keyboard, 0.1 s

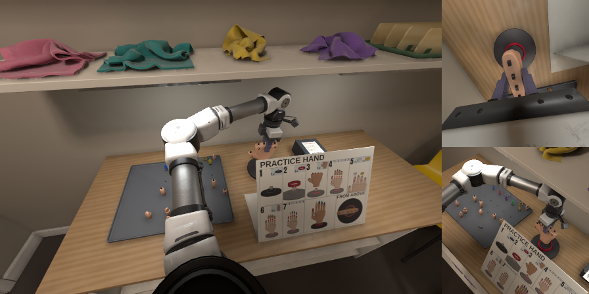R 198 472 523, -1 100 0, 11 0 -99, 27. Base. Camera 629, 0 67 74, 100 0 0

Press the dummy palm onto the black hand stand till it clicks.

> d1 x26
